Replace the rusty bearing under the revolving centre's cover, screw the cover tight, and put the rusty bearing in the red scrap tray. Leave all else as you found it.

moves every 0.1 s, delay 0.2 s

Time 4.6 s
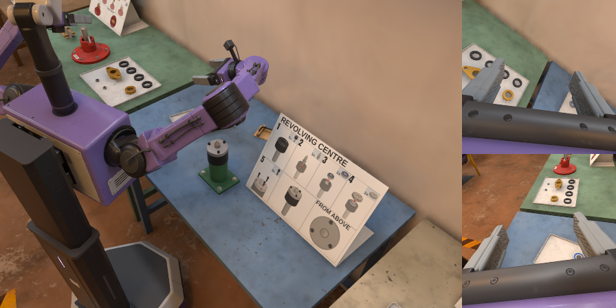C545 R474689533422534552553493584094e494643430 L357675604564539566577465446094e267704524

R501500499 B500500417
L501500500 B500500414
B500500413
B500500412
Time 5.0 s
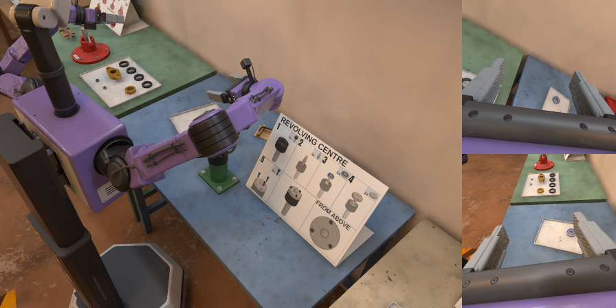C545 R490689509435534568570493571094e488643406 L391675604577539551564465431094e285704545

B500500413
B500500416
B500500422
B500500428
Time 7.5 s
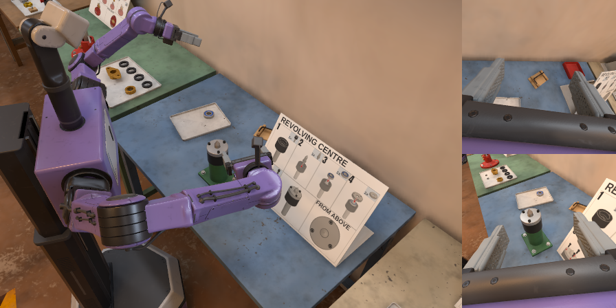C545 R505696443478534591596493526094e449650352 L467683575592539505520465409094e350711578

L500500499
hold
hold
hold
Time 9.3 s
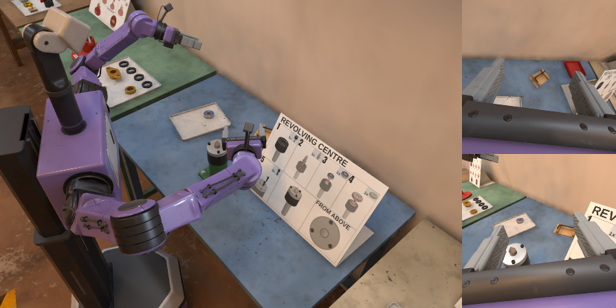C545 R506695470504519598600495497094e454657354 L467685575592539505520465409094e350714578

R480522518489516507500
R475525512486514507500e508512500
R471527505484511507500e508512500
R468528500482508506500e506508500
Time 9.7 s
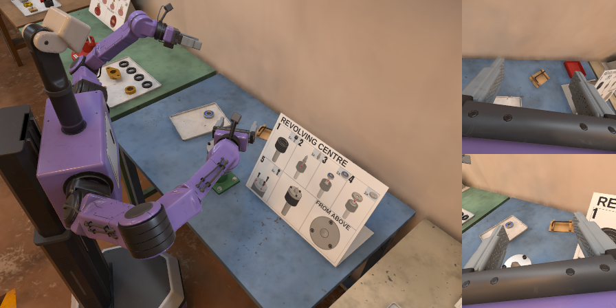C545 R502700480522527594597501477094e457661354 L467685575592539505520465409094e350714578

R467528495482506506500e506509501
R468526491483504505500e505508501
R471523489484503505500e504507500
R475518489486501504500e504505500
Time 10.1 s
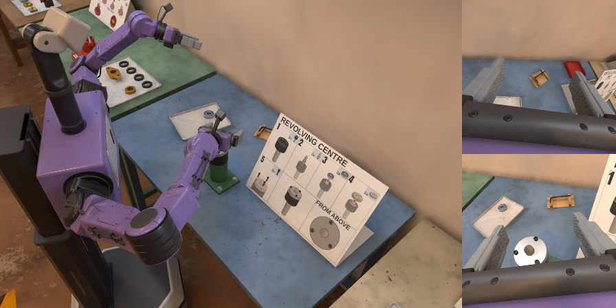C545 R491709480530546583594502465094e460665354 L467685575592539505520465409094e350714578

R480515491489501503500e503504501
R486509494493500502500e502503501
R493505496496500501500
hold
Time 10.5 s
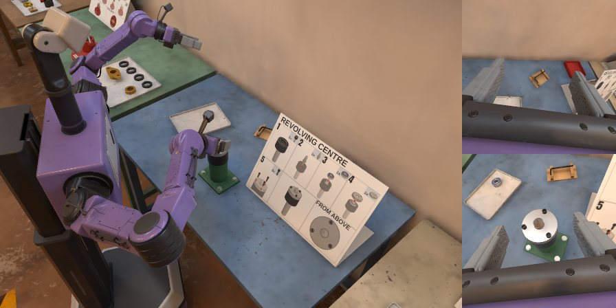C545 R482716477529561573593501463094e461667354 L467685575592539505520465409094e350714578

hold
R500500500
hold
R500500500500500500460
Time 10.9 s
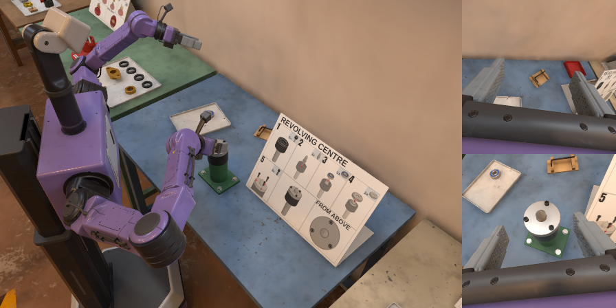C545 R480718476529564571593500463094e461668354 L467685575592539505520465409094e350714578

R501499500500507508460
R502497501499518521460
R503495502499529533462
R504495503498535537500
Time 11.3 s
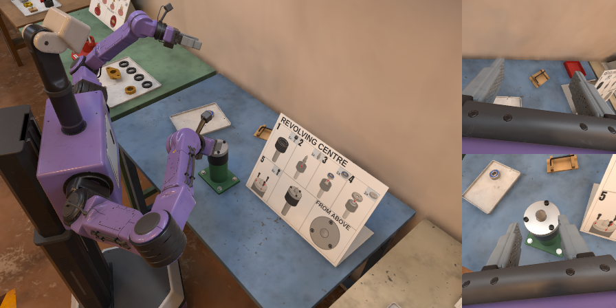C545 R480718476529566570591504459040e461668354 L467685575592539505520465409094e350714578

R504496502498538537500
R504498502497539535500
R503499501496540533500
R503500501495541531500
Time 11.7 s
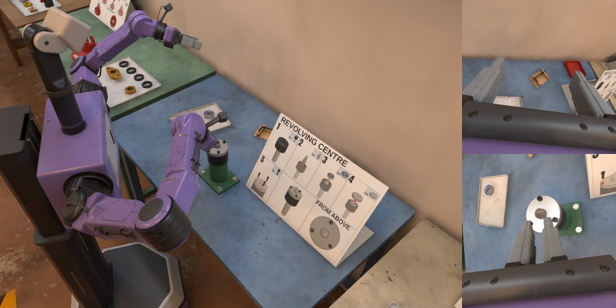C545 R482716477524578558557537427016e463664361 L467685575592539505520465409094e350714578

R503500501495543529500
R503501501494544527500
R503503501493546525500
R504504500492546523500
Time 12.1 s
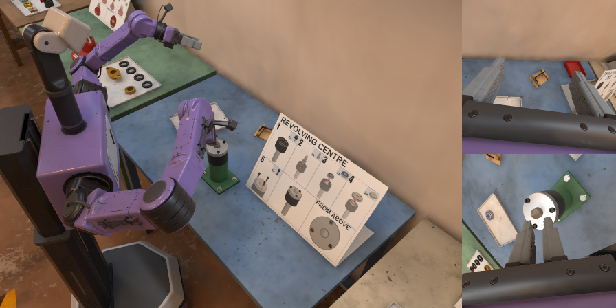C545 R483716477517589543499543410016e465660369 L467685575592539505520465409094e350714578

R504505500491547520500
R503506500490548518500
R503507501490548516500
R502508501489549515500
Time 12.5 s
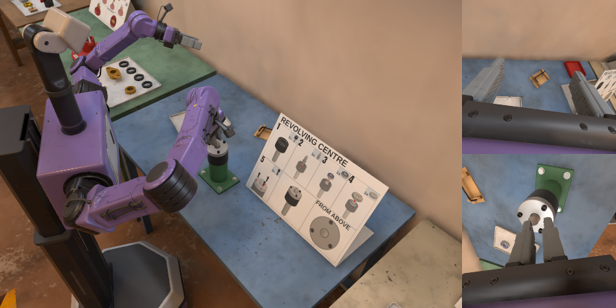C545 R484717477511596526441527424016e466657379 L467685575592539505520465409094e350714578

R503509500488549512500
R503510500487550510500 L500500500
R502508500489539506500
R501504500494523503500
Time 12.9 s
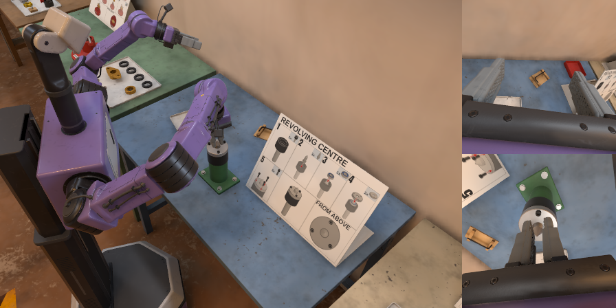C545 R485720477503600508405505470016e466654390 L467685575592539505520465409094e350714578

R500501500498508501500
hold
hold
R500501499500501500500
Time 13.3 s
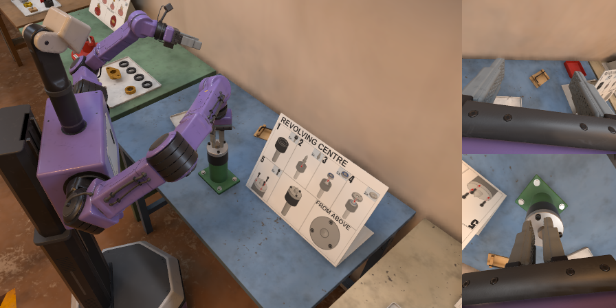C545 R485722478500600500400500497016e465654397 L467685575592539505520465409094e350714578

R500508500500510500500
R501515499500520500500
R501519499500521500500
R501518499500515500500
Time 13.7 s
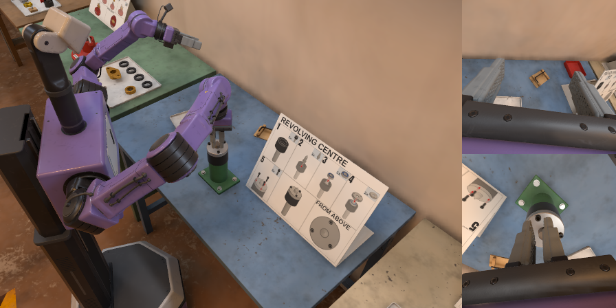C545 R485723477500600500400500503016e465654397 L467685575592539505520465409094e350714578

R500515500500507500500
R499512500
R500507500
R500504500
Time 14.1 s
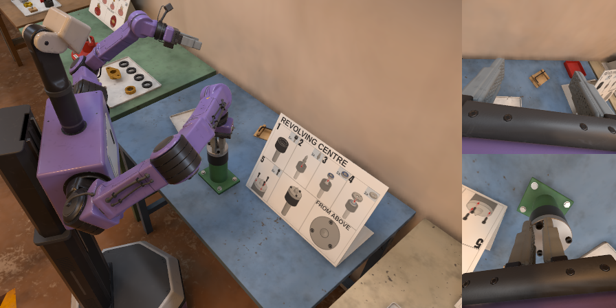C545 R486729477500600500402500521016e467656398 L467685575592539505520465409094e350714578

hold
hold
hold
R500500499500500500484
hold
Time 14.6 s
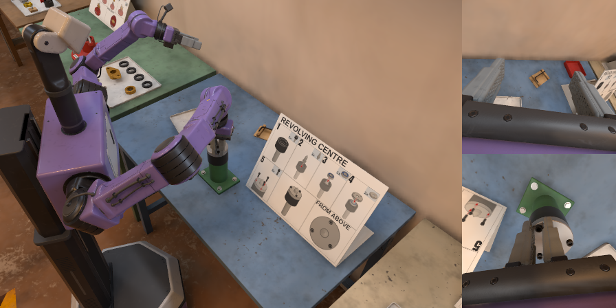C545 R486731477500600500402500521016e467656398 L467685575592539505520465409094e350714578

hold
hold
R500500500500487500500
R500500499500463500500
R500500500501440500500
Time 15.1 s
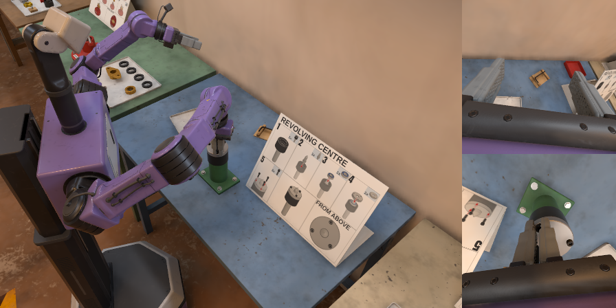C545 R486731477500600500402500520009e467656398 L467685575592539505520465409094e350714578

R500500500501429500500
R500500500500426500500e502502499
R499499500500426500500
R499499500500425500500
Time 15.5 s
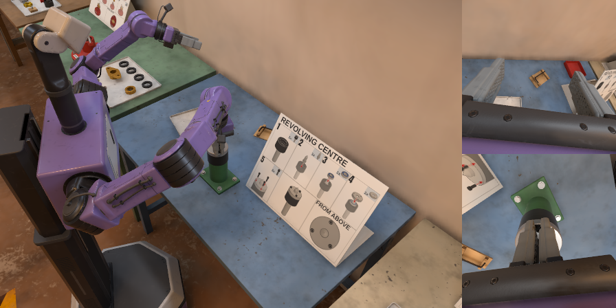C545 R486731477500600500411500454009e468658397 L467685575592539505520465409094e350714578

R499499500500426500500
R499499500500426500500
R499499499500426500500
R499499499500425500500
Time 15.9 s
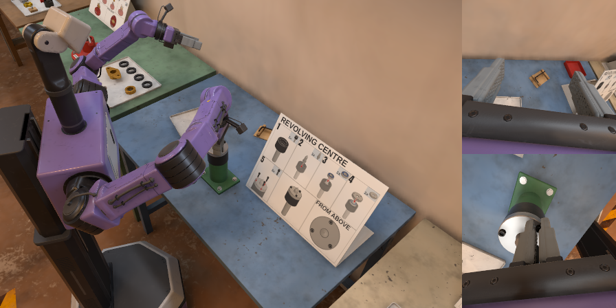C545 R486731477500600500480500402009e469659397 L467685575592539505520465409094e350714578

R499499499500425500500
R499499499500426500500
R499499499500426500500
R499499499500426500500
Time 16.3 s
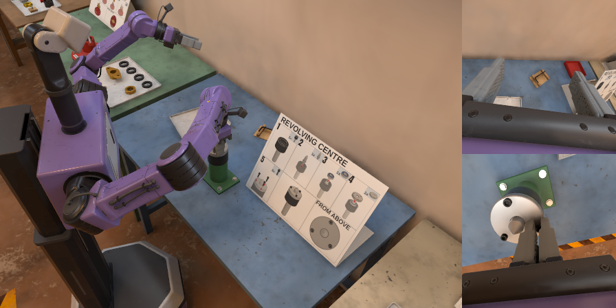C545 R486731477500600500564500423009e470660396 L467685575592539505520465409094e350714578

R499499499500425500500
R499499499500425500500
R500499499500426500500
R500499499500426500500
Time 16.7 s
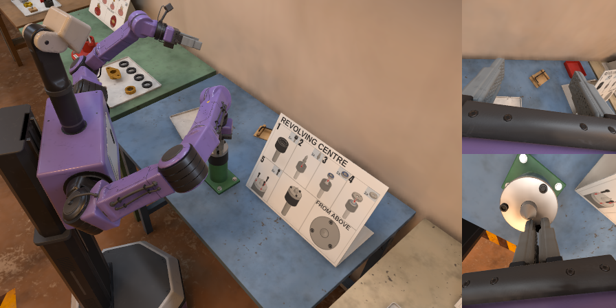C545 R486730477500600500600500502009e470661396 L467685575592539505520465409094e350714578

R500499499500426500500
R500499499500425500500
R500499499500426500500
R500499499500426500500e499498501
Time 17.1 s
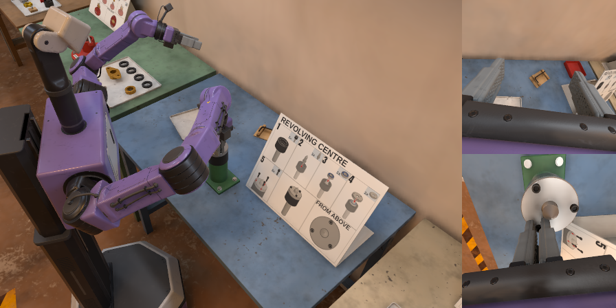C545 R486730477500600500561500580009e471662395 L467685575592539505520465409094e350714578

R500499499500426500500
R500499499500439500500
R500499499500462500500
hold
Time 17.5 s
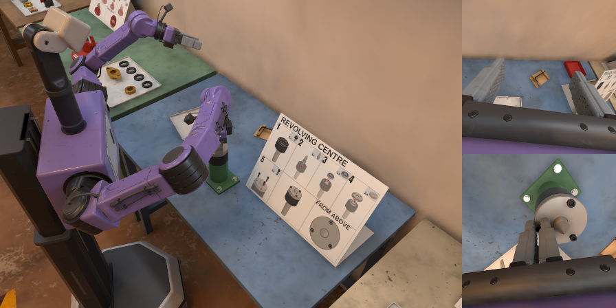C545 R486730477500600501476499597009e471662395 L467685575592539505520465409094e350714578

hold
hold
R500499499500500499510
R500499499500500499505
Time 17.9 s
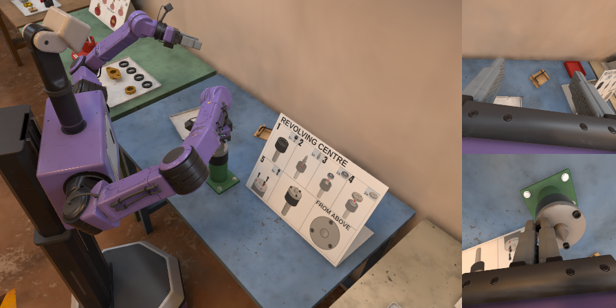C545 R486730477500600501455499589009e471662395 L467685575592539505520465409094e350714578

R500500500500504500500
R500501500500525500500
R501501500500549501500
R502500499500567500500
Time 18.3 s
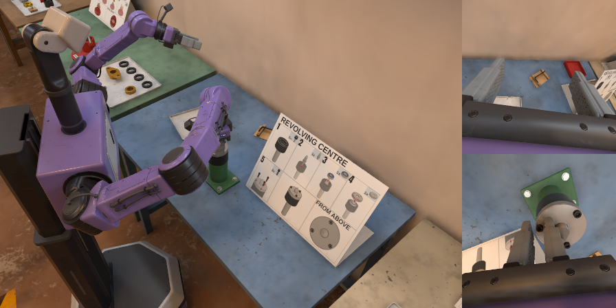C545 R486730477500600501457499590018e471662395 L467685575592539505520465409094e350714578

R502500499500572500500
R501500498500573500500
R500500498500573500500
R499500498500574500500
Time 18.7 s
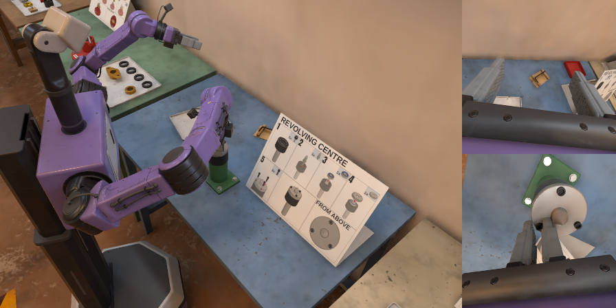C545 R486730477500600500532500595014e471662395 L467685575592539505520465409094e350714578

R498500498500574500500e497496500
R498500499500574500500
R497500500500573500500
R498500500500573500500
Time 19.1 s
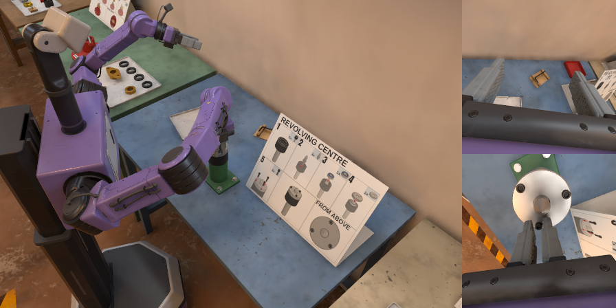C545 R486730476500600500594500535014e471661395 L467685575592539505520465409094e350714578

R498500501501573500500
R499500501501574500500
R499499502500574500500
R501499501500573500500
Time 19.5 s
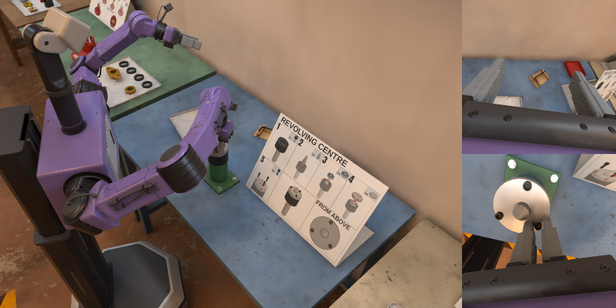C545 R485731477500600500587500450014e470661395 L467685575592539505520465409094e350714578

R502500502500573500500e497495504
R503500501500573500500
R503500499500574500500
R502500498500574500500
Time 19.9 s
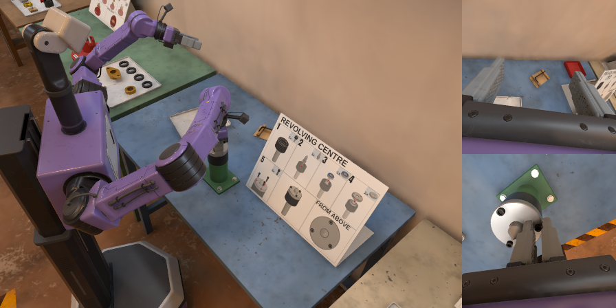C545 R486730477500600500516500401014e469660396 L467685575592539505520465409094e350714578

R501500498500574500500
R499500498500573500500
R499500499500573500500
R498500500500573500500
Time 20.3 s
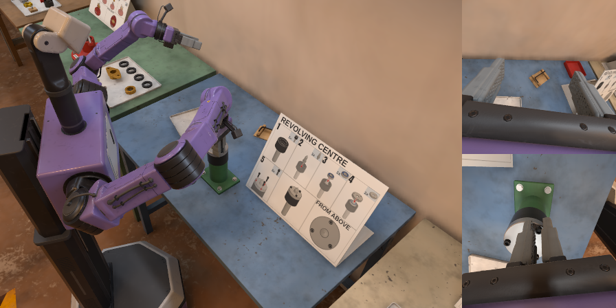C545 R486730477500600500434500425014e469658396 L467685575592539505520465409094e350714578

R498500502500570500500e496494504
R499500502500549500500
R499499502500525500500
hold
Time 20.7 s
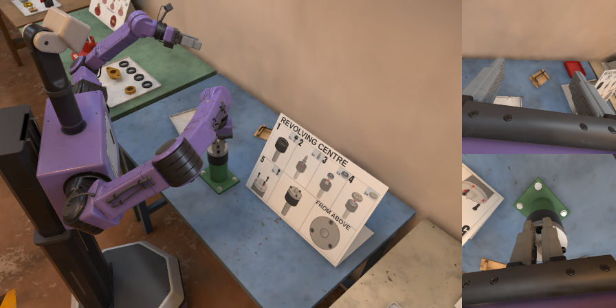C545 R486731477500600500400500502014e468657397 L467685575592539505520465409094e350714578

R500500500
hold
hold
hold
R500500500500500500486
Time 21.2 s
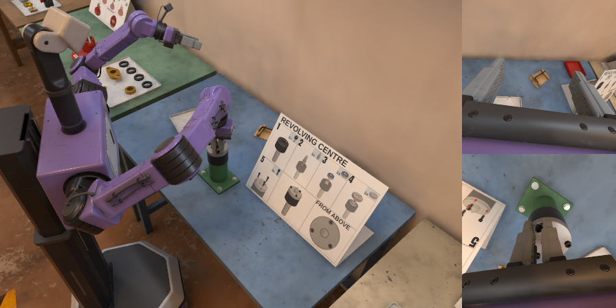C545 R486730477500600500401500514014e467656398 L467685575592539505520465409094e350714578

hold
hold
hold
R500500500500487500500
R500500500500463500500
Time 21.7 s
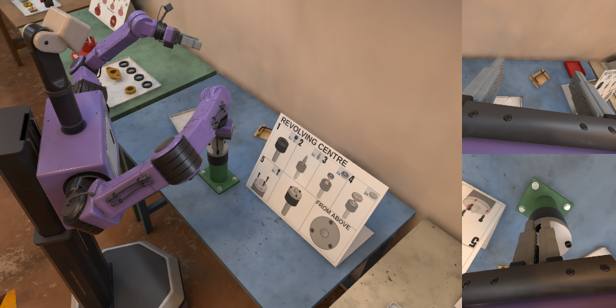C545 R486730477500600500401500514009e467656398 L467685575592539505520465409094e350714578

R500500500500441500500
R500500500500429500500
R500500500500426500500
R499500500500425500500
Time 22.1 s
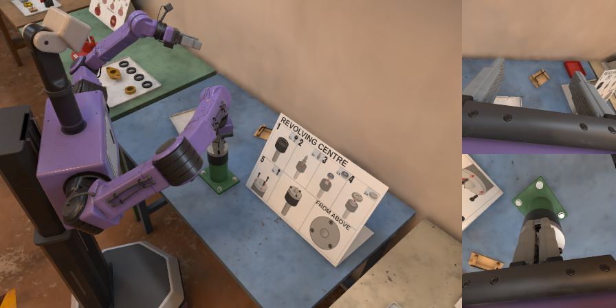C545 R486730477500600500405500469009e468657397 L467685575592539505520465409094e350714578

R499500500500426500500
R499500500500426500500
R499500499500426501500
R499500499500425500500
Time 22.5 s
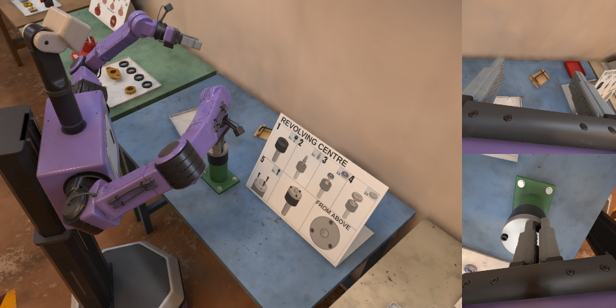C545 R486730477500600500465500406009e469659397 L467685575592539505520465409094e350714578

R499500499500425500500
R499500499500426500500
R499500499500426500500
R499499499500426500500
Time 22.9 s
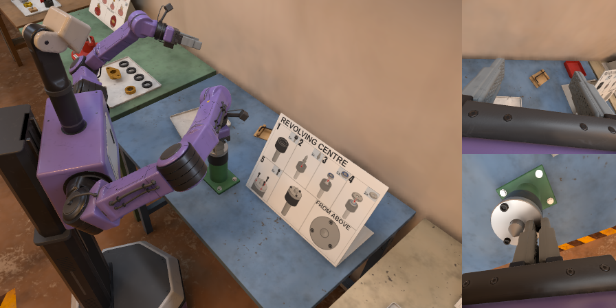C545 R486730477500600500552500414009e470660396 L467685575592539505520465409094e350714578

R500499499500425500500
R500499499500426500500e499499501
R500499499500426500500
R500499499500426500500
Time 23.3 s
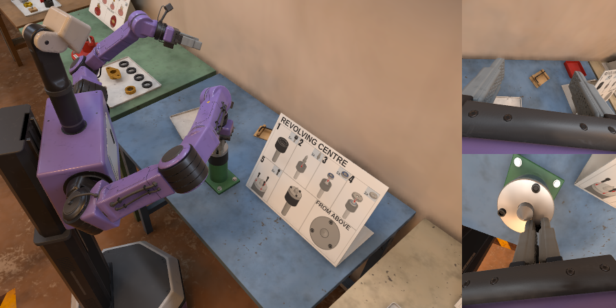C545 R486730477500600500599500487009e470661396 L467685575592539505520465409094e350714578

R500499499500425500500
R500499499500425500500
R500499499500426500500
R500499499500426499500
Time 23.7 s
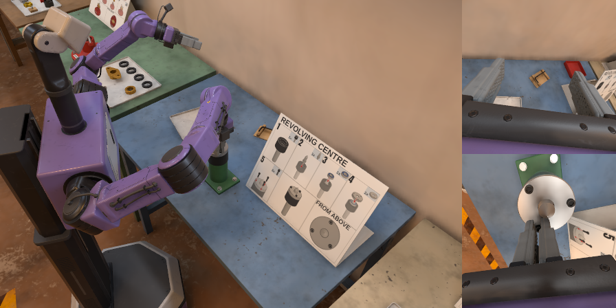C545 R486730477500600500572500569009e470661396 L467685575592539505520465409094e350714578

R500499499500426499500
R500499499500426499500
R500499499500439500500
R500499499500463500500
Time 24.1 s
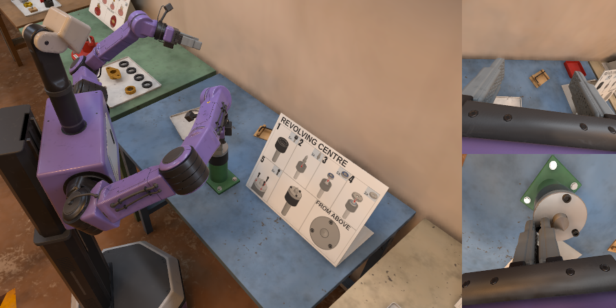C545 R486730477500600501491499600009e471662395 L467685575592539505520465409094e350714578

hold
R500499499500497500500
hold
hold
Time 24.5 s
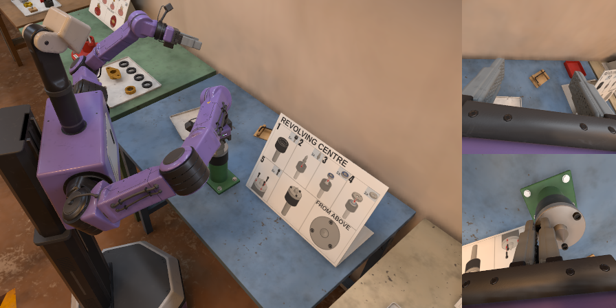C545 R486730477500600501450499587009e471663395 L467685575592539505520465409094e350714578

hold
R500499499500500500510
R500499499500500500505
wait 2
R500501501500513500500
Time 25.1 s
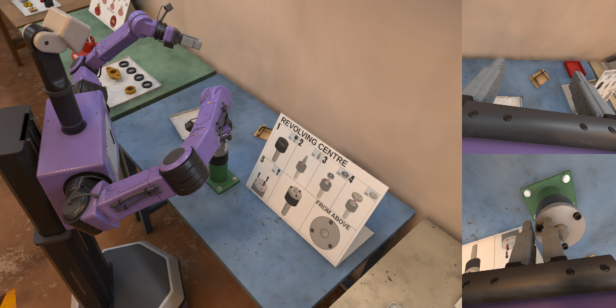C545 R486730477500600501450499586014e471663395 L467685575592539505520465409094e350714578

R500501500500535500500
R501501500500555500500
R502500499500565500500
R502500499500568500500e498496501
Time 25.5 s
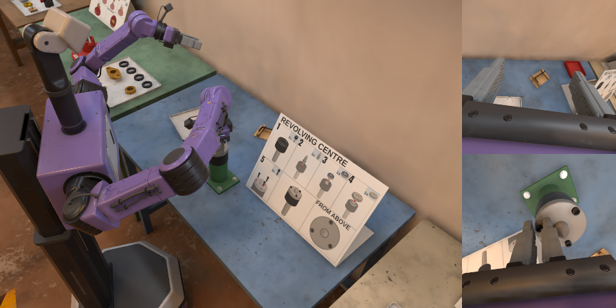C545 R486730477500600501471499596014e471663395 L467685575592539505520465409094e350714578

R501500498500569501500
R500500498500569501500
R499500498500569501500
R498500498500569500500
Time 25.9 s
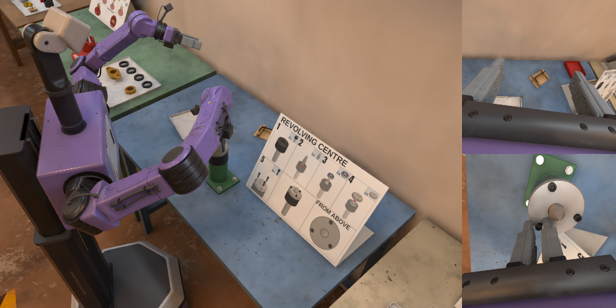C545 R486730477500600500550500587014e471662395 L467685575592539505520465409094e350714578

R498500499500569500500
R498500499500568500500
R498500500500568500500
R498500500500568500500
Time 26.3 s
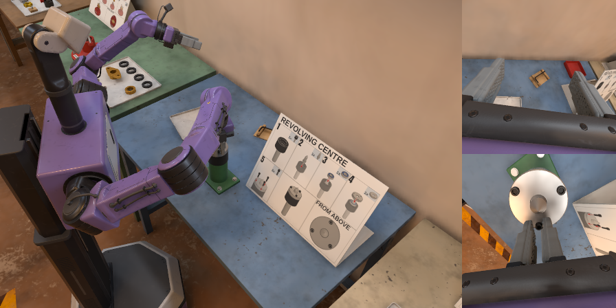C545 R486730476500600500598500522014e470661395 L467685575592539505520465409094e350714578

R498500501500569500500
R499500501500569500500e497495503
R500500502500569500500
R501499502500569500500
